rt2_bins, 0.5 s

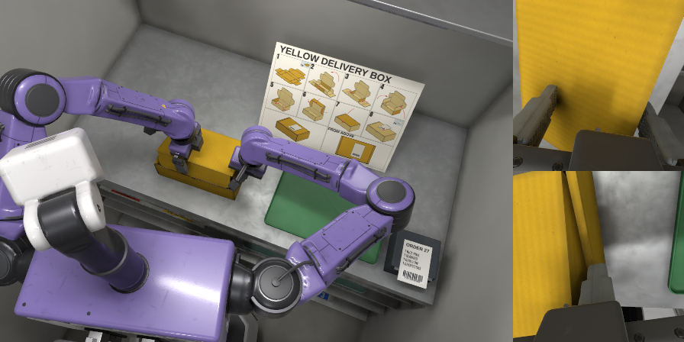R 422 -137 86, 4 17 -98, -17 -97 -18, 0. L 458 19 110, 7 -1 -100, -98 20 -8, 94. Base. Camera -74 -209 1186, 42 3 -91, 13 -99 3

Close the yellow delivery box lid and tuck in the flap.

0 128 128 128 128 128 128 255 117 130 117 128 128 128 0 128 128 128
